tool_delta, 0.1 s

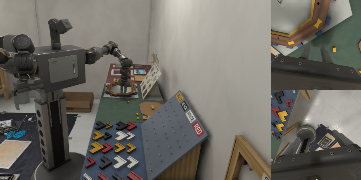R -485 471 952, 0 100 0, -67 0 -75, 110. L -76 774 1872, -4 100 1, 72 4 -69, 34. Base. Camera 1643, 2 37 93, 100 -5 0

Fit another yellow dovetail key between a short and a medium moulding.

R501500501500500500500 L496524506510494529500 B500500500
